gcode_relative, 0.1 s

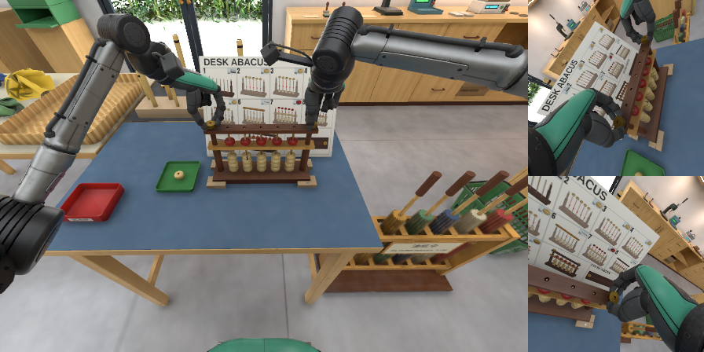R 598 -114 191, -1 -1 -100, 97 -24 -1, 18, tips 16 31 124, 24 64 125, 6 65 125, -10 40 63, -21 39 57. L 596 134 191, -1 1 -100, -71 71 1, 18, tips 15 -30 124, 24 -63 125, 6 -63 125, -10 -40 62, -21 -40 56. Base. Camera 159 0 473, 67 0 -74, 0 -100 0

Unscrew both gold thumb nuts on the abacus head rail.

T1 G91 G1 X0.0 Y0.0 Z0.0 A-0.2 B0.1 C11.3 S3.2
T1 M100 (little) -0.2 0.2 -1.2
T2 G91 G1 X0.3 Y-0.2 Z0.1 A0.3 B-0.1 C11.2 S3.2
T2 M100 (ring) 0.1 0.0 -1.8
T2 M100 (little) -0.5 0.4 -1.1
